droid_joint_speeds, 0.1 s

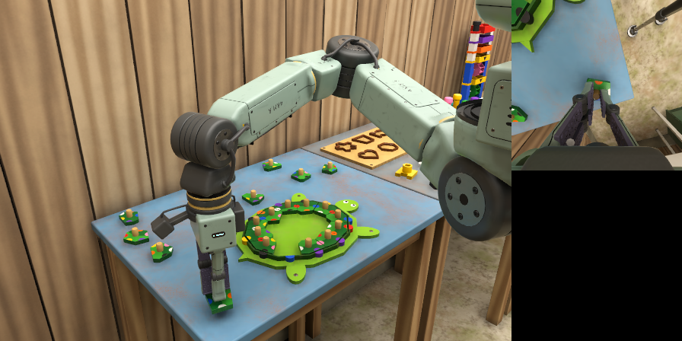R joints 21 106 -88 126 -75 82 35, 504 264 49, 0 0 -100, -94 34 0, 10. Torso joints 573. Base. Camera 28 551 497, 72 -56 -41, -63 -78 -3

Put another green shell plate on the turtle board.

[0.42, -0.08, 0.34, 0.16, 0.11, 0.26, -1.08, 0.94, -0.001, 0.000, 0.000, 0.00]
